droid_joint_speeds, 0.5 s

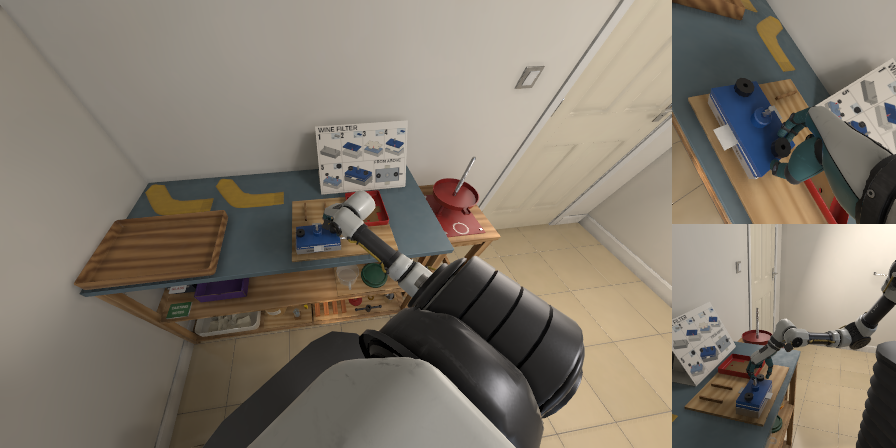R joints -1 31 104 24 -65 12, 448 -389 893, 0 -1 -100, 100 -7 0, 37, tips 15 21 124, 24 73 125, 6 73 125, -10 40 65, -22 39 59. Torso joints 440. Base. Head -41 50. Camera 49 -55 1539, 49 -42 -77, -65 -76 0

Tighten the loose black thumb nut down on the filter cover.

[0.37, 0.23, -0.46, 1.26, -0.39, -1.87, 0.61, 0.000, 0.000, 0.000, 0.000, 0.000, 0.000, 0.000, 0.000, 0.000, 0.000, 0.000, 0.000, 0.000, 0.000, 0.000, 0.000, 0.000, 0.000, 0.000, 0.00, 0.00]
